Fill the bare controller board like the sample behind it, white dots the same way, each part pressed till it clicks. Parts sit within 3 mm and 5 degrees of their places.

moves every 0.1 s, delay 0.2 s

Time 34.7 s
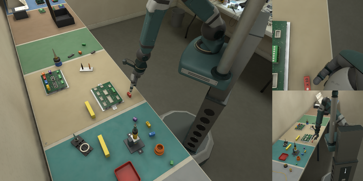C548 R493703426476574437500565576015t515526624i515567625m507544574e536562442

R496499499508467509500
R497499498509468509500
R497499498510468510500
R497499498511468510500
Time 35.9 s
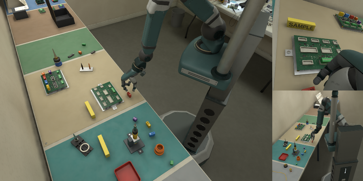C548 R491702426513597480402516510015t515525624i515567625m507544574e535562442

R501503496516471511500
R501504497515473510500
R501509497513478509500
R501515498510483507500
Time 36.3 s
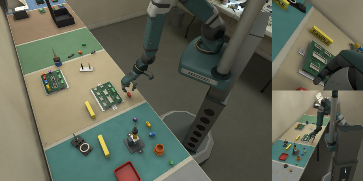C548 R491703425501600506405503469015t515525624i515567625m507544574e534564439

R501517499506490504500
R500515500
R500509500
R501503500500500500500
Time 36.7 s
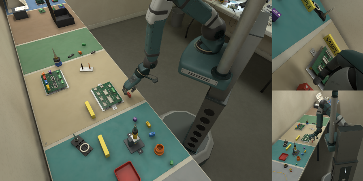C548 R490709425487597520416500446015t515525624i515567625m507544574e530569437

hold
hold
Rt500505500i500496500
hold
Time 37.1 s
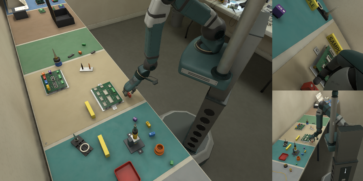C548 R490711425487597520416500445015t515525624i515567625m507544574e529571436

Ri500495500
Rt499504500i500495500
Rt500503500i501495500
Rt500503500i501495500
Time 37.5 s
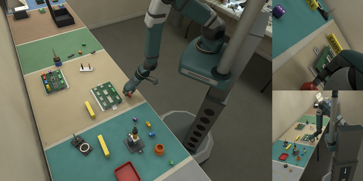C548 R490711425487597520416500445008t515530624i515563625m507544574e529571436

Rt500504500i500495500
Rt500502500i500498500
Rt501510497i502489496m500500499
R500500500t502522492i504478490m500500497
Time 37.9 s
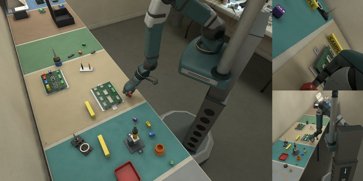C548 R490711425487597520416500445003t515533624i516558626m507544574e529571436

R500498500t504530486i506471484
R500490500m500500497
R497481500t505530486i503471484m500500497
R482472500500502500500i505471485m500500497
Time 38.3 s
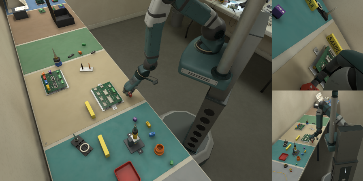C548 R490710425487597520416500445000t514535624i518556625m507544572e529571436

R464469501500503500500m500500497
R448479502500504500500
R437491501500504500500m500500497
R433498501500504500500
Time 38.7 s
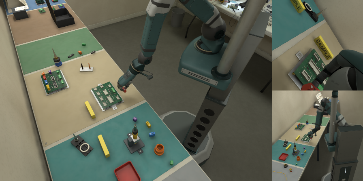C548 R480699425488597520415500448000t513536623i516557625m507544568e535563439

R436500502499504500500t507529486m500500497
R445503502499503500500
R457508502500502500500
R475512501500501501500t507529487i506470484m500501498
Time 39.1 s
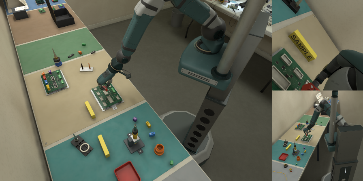C548 R453698426490597520412501453000t513536623i516557625m507544565e529570441

R491514500
R499509500
hold
hold
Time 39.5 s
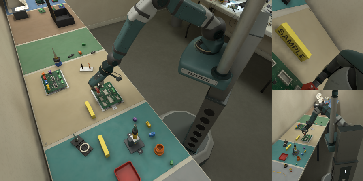C548 R443703426490597520411501454000t514536623i516557625m507545563e523578441

R500500500499501500500
R500501499498503499500
R500503500
R500505500
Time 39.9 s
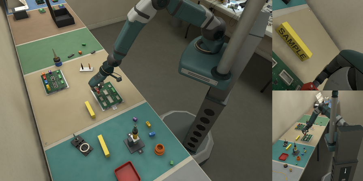C548 R443704426490598520411500455000t515536624i516557625m507545563e522579441

R500505500
R501505500
R501505500
R500504500
